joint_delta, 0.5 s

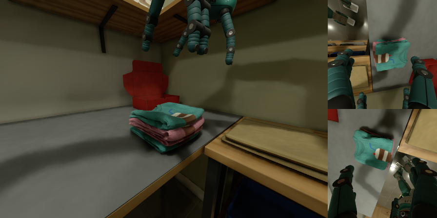R joints 104 81 -48 110 -74 97 17, 475 -223 263, 15 16 -98, -73 -65 -22, 126, tips 0 -75 146, 12 74 147, -12 74 147. L joints 136 25 -72 88 -77 100 117, 412 -101 260, 18 8 -98, 90 38 20, 126, tips 0 76 145, 12 -74 146, -12 -74 147. Torso joints 411. Base. Head -17 14. Camera 188 -28 190, 93 -29 -25, -29 -96 0

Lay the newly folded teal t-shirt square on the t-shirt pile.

R500510506513507497506500t500500500i500499500m500499500 L508500500507505501509500t500500500i500500500m500500499 B500500500 E500500
